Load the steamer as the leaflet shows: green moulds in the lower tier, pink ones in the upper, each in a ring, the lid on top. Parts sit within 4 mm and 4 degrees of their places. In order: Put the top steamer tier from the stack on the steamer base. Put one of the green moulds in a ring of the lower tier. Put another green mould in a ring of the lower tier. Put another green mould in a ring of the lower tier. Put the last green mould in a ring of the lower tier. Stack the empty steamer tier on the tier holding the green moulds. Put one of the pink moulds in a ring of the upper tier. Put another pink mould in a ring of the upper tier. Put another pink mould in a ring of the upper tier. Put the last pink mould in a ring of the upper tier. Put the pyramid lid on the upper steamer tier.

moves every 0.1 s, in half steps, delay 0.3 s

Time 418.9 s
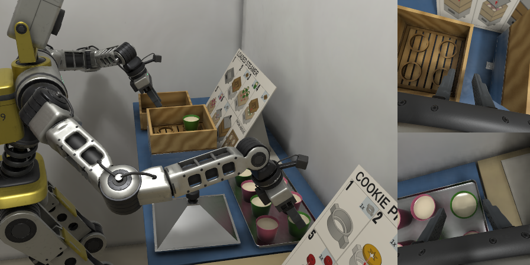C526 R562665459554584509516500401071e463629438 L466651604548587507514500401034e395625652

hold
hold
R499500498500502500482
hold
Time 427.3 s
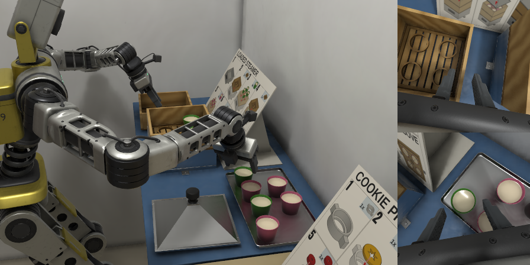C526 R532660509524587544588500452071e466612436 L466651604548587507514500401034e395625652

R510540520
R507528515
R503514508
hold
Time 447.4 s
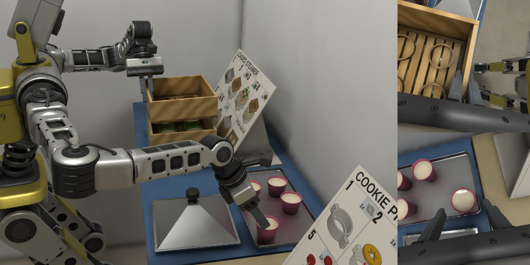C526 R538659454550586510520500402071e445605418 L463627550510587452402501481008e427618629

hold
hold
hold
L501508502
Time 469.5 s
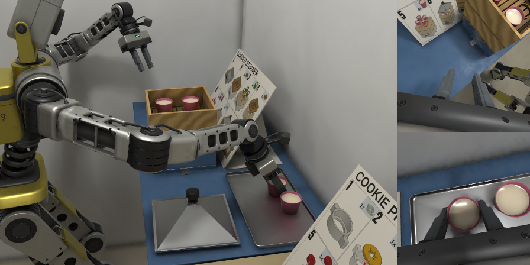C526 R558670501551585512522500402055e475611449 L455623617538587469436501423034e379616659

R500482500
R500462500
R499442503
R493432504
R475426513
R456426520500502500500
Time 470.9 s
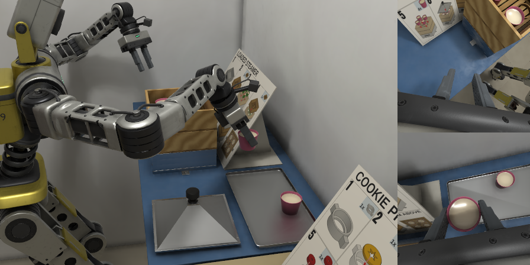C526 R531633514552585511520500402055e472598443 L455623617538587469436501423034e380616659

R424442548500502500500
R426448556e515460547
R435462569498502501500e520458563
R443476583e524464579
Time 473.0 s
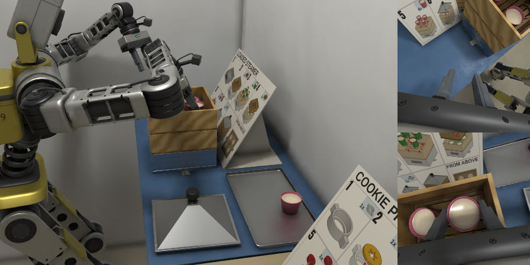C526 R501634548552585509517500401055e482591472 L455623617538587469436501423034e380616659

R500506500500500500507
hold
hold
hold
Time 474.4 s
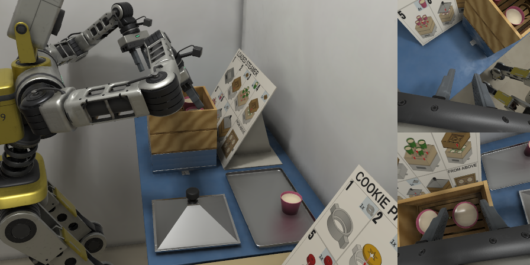C526 R503623547552585509517500402062e481587471 L455623617538587469436501423034e380616659

R591512445
R585520440
R573530433
R562540426
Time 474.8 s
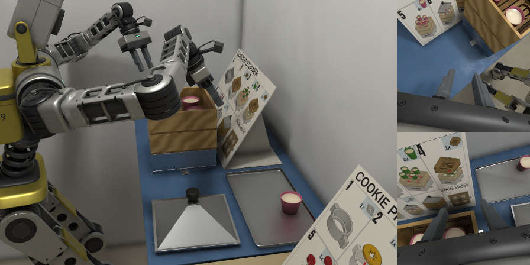C526 R520622538552585509517500402062e479589463 L455623617538587469436501423034e379616659

R553548422500498500500
R547552421500498500505
R544554420
R543556419499500498507e476518454
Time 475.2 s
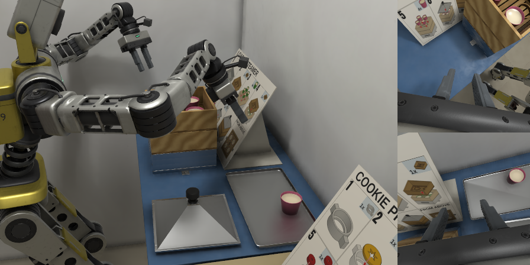C526 R536632520551585510518500402062e477595452 L455623617538587469436501423034e379616659

R542556420
R543552421
R544554420
R544554420
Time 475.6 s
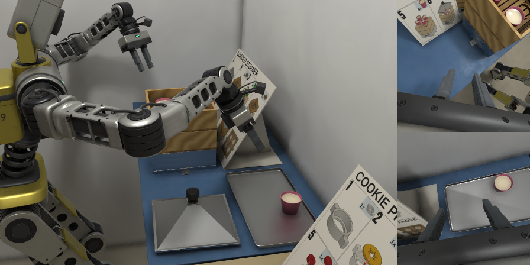C526 R544642505552585509518500402071e472600442 L455623617538587469436501423034e380616659

R541552422
R536546430500498500500
R528536447
R519524467
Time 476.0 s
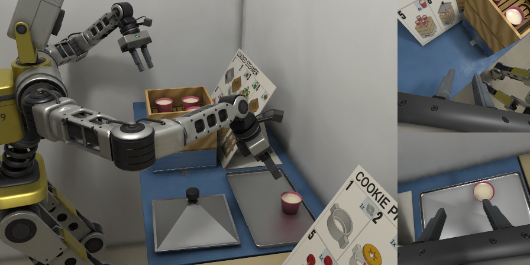C526 R553653488552585510518500402071e468605437 L455623617538587469436501423034e380616659

R510510482
R503502493
hold
hold
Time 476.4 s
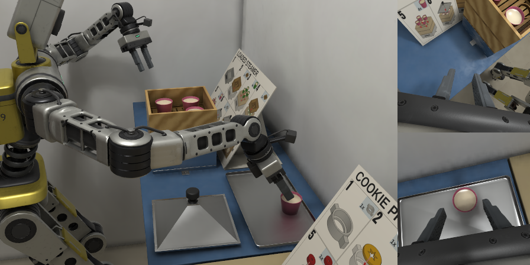C526 R557659480552585510519500402071e467607437 L455623617538587469436501423034e380616659

hold
R509514504
R519530507
R524542508
R527544505
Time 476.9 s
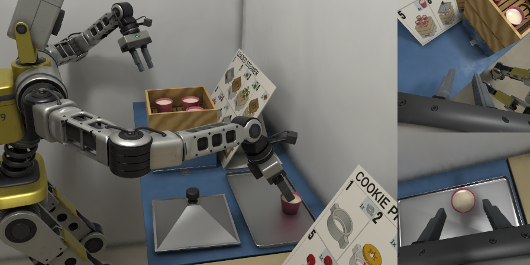C526 R558660480552585510519500402071e468607437 L455623617538587469436501423034e380616659

R524536504502502499500
R517526504
R507514503500500500500
R503504501
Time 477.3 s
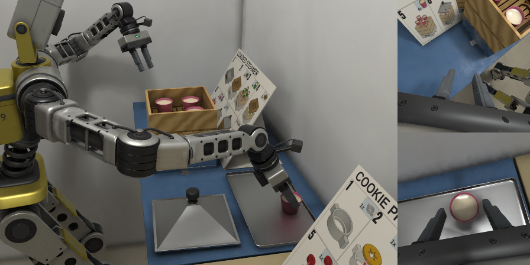C526 R563668481552585510519500402071e472610442 L455623617538587469436501423034e380616659

hold
R500500500500500500482
hold
hold
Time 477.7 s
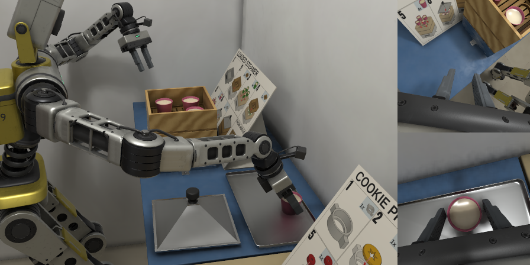C526 R564670481552585510519500402071e472611444 L455623617538587469436501423034e380616659

hold
R500500500500500500497
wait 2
R500482500
R500462500
R498438501
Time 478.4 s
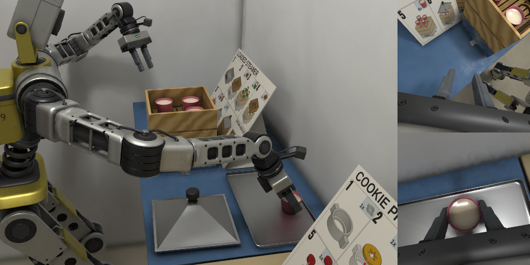C526 R564670481552585510519500402055e472611444 L455623617538587469436501423034e380616659

R490430504e495470489
R472428515
R449436527
R428444536
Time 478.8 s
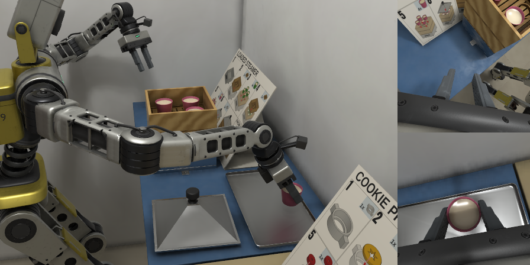C526 R563659482552585510519500402055e471607442 L455623617538587469436501423034e380616659

R417448540
R413450542
R414448544
R414450544
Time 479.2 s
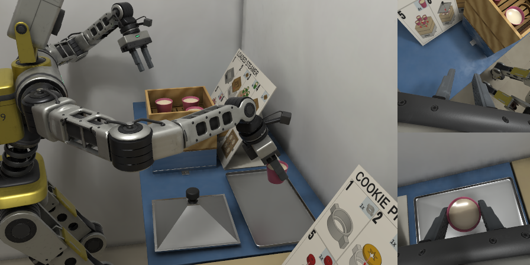C526 R550647489552585510519500402055e467603436 L455623617538587469436501423034e380616659

R414450544501502502500
R413448545
R413450545e501474506
R413450545
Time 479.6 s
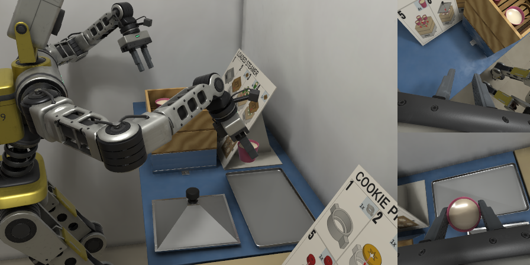C526 R531636498552585510518500402055e464600433 L455623617538587469436501423034e380616659

R413450545
R413452550
R415456556500500500500
R420464564
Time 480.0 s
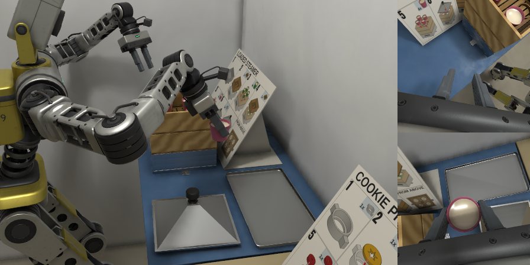C526 R511624508552585510518500402055e465595434 L455623617538587469436501423034e380616659

R422472572
R429482582
R435490588
R442496588e528460601
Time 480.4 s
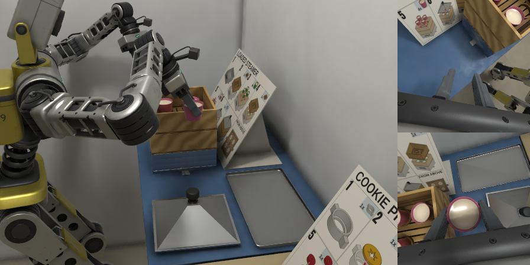C526 R496617520553585510518500402055e471588445 L455623617538587469436501423034e380616659

R448504582e515454592
R459520563e504460571
R472536541e504484547
R487550520
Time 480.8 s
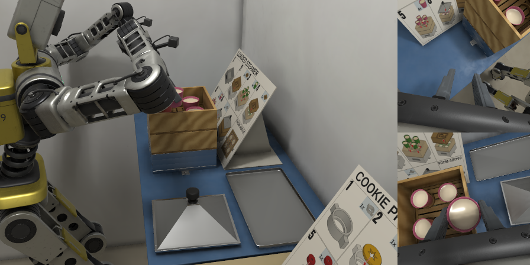C526 R483616539552585509518500402055e477579466 L455623617538587469436501423034e380616659

R495558508
R498552501
R500538500
R500522500
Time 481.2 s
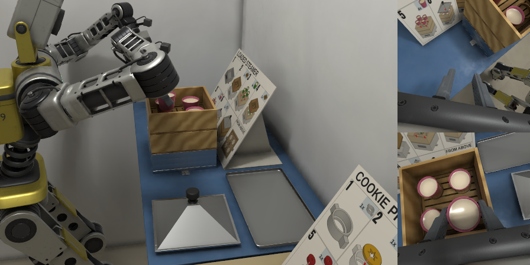C526 R479627544552585509518500402055e479579473 L455623617538587469436501423034e380616659

hold
hold
R500498500500502500500
hold
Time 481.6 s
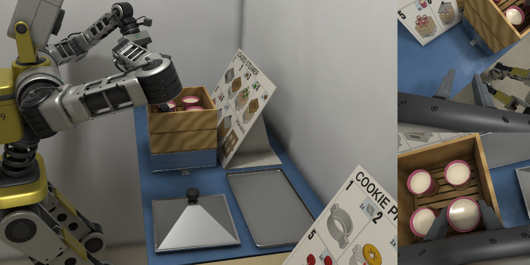C526 R479632544552585510518500402055e480582473 L455623617538587469436501423034e380616659

R500498500500500500500
R500502500
R500512500
R500524500
R500528500
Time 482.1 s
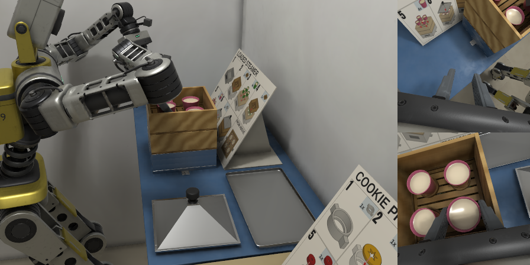C526 R479631544552585509517500402055e480582473 L455623617538587469436501423034e380616659

R500526500
hold
R498506501500500500507
hold
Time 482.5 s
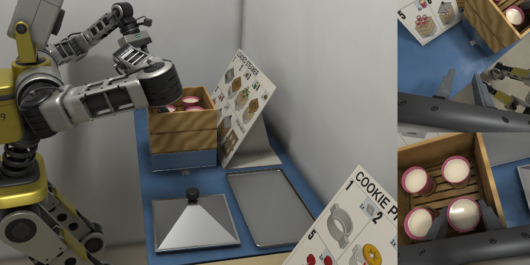C526 R480636545552585509517500402055e481585474 L455623617538587469436501423034e380616659

hold
hold
hold
hold
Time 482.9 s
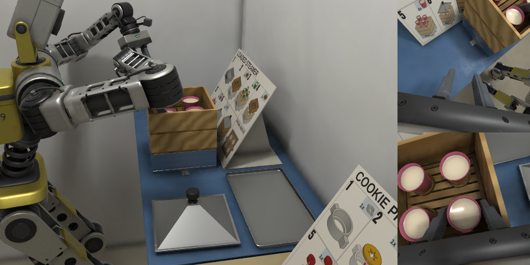C526 R479637545552585509517500402062e481585474 L455623617538587469436501423034e380616659

R500478500
R501456497
R501438494
R504432488e485464479
R510444463
R519466436499498503500
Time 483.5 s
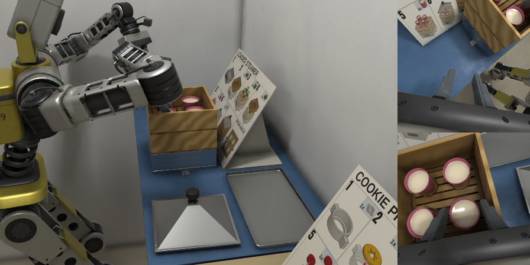C526 R479630544552585509517500402062e480581473 L455623617538587469436501423034e380616659

R525486411499496503500
R529496399499496503497
R529502395
R529508392499498503503
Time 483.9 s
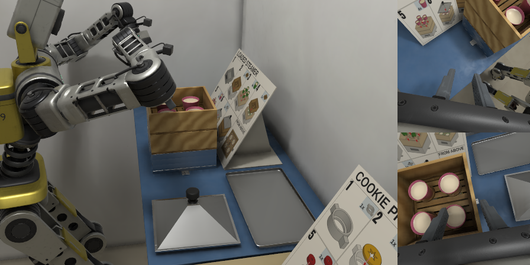C526 R483621532551585510519500402062e475581457 L455623617538587469436501423034e379616659

R530516394498498504500
R529524395498498504500
R528534398498498501500
R527542400498496501500
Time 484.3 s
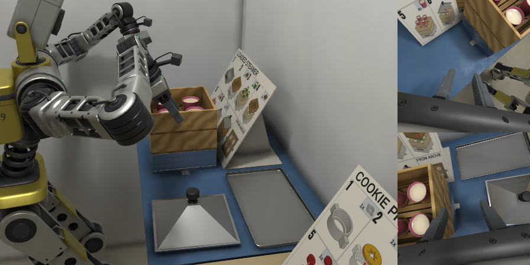C526 R490623507549587511521501402062e463591433 L455623617538587469436501423034e379616659

R525552404
R525556409499498503497
R524556414499498503500
R521552421498498501500e429528476
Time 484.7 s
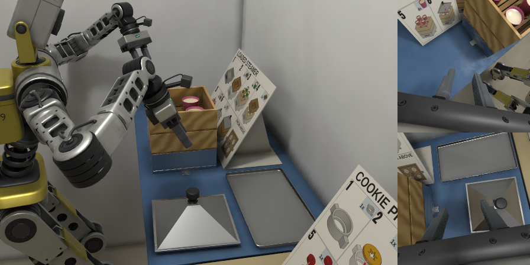C526 R494632488548587512523500403062e443602417 L455623617538587469436501423034e379616659

R516542438498498501500e449524487
R511528458
R506512480
hold
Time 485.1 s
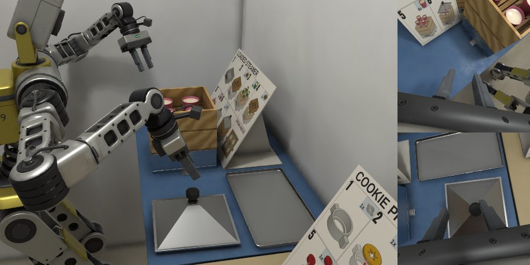C526 R499642472546588512525500403059e428608411 L455623617538587469436501423034e380616659

R500500500
hold
R500502500
R498516501
R498532501
R498546501
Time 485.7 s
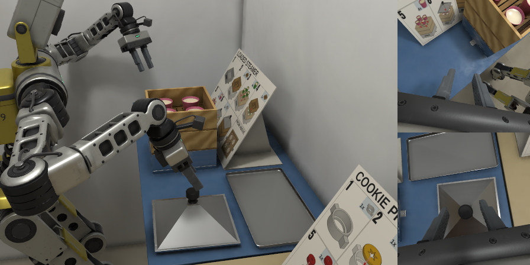C526 R500644469546588512525500403059e426609411 L455623617538587469436501423034e380616659

R498550501
R498544501500498500500
R500532500
R500516500
